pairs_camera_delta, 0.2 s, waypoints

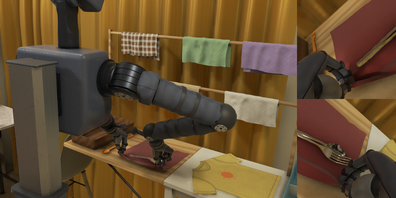R 47 298 1302, -6 97 25, 56 -18 81, 0, tips 15 45 122, 24 55 125, 5 54 124, -10 43 56, -22 42 51. L -139 256 1426, -5 97 25, -55 18 -82, 0, tips 16 -49 120, 24 -54 124, 6 -56 124, -10 -43 56, -22 -42 51. Base. Camera 680, 4 -96 -28

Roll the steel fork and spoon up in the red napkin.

R: position x=+3 y=-7 z=+1 rotation rx=-1.6 ry=-0.3 rz=+0.9 thumb thumb_x=+2 thumb_y=+12 thumb_z=-6 index index_x=-2 index_y=-9 index_z=-4 middle middle_x=+0 middle_y=-8 middle_z=-4 ring ring_x=+0 ring_y=+0 ring_z=+0 little little_x=+1 little_y=-1 little_z=+0 | L: position x=+1 y=-7 z=+2 rotation rx=-1.5 ry=-0.4 rz=+1.2 thumb thumb_x=+2 thumb_y=-8 thumb_z=-4 index index_x=-2 index_y=+6 index_z=-3 middle middle_x=+0 middle_y=+6 middle_z=-3 ring ring_x=+0 ring_y=+0 ring_z=+0 little little_x=+1 little_y=+1 little_z=+0 | base forward=+0 left=+0 turn_left=+0.0
